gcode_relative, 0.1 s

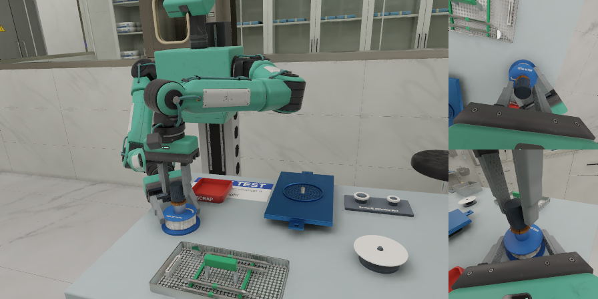R 744 216 30, 66 65 -37, 71 -71 1, 77. L 749 219 97, -1 1 -100, 0 -100 -1, 42. Base. Camera 1339 556 419, -89 -32 -33, -33 94 -5

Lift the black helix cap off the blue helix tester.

T1 G91 G1 X0.0 Y0.0 Z0.0 A0.0 B0.0 C0.0 S66.8
T2 G91 G1 X-0.4 Y-0.5 Z-0.2 A-0.1 B0.1 C3.7 S28.0
